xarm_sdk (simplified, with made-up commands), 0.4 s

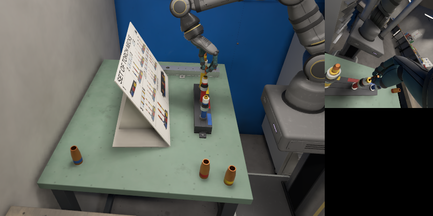R 422 1 190, 0 0 -100, -87 50 0, 3, tips 13 30 104, 20 45 105, 6 47 105. Base. Camera 506 747 627, 7 -76 -64, -100 -9 0
arm.set_servo_cartesian([422.1, 0.5, 189.5, -179.9, -0.1, -120.0])
arm.set_gripper_position(34)
arm.move_thumb(13.1, 30.3, 104.5)
arm.move_index(20.3, 45.2, 105.3)
arm.move_middle(5.8, 47.1, 105.5)
base.move(0.0, 0.0, 0.0)

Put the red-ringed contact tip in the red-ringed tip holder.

arm.set_servo_cartesian([421.6, 1.3, 182.6, -180.6, 1.9, -119.8])
arm.set_gripper_position(0)
arm.move_thumb(12.8, 34.9, 103.3)
arm.move_index(19.6, 42.6, 104.4)
arm.move_middle(5.5, 45.4, 104.8)
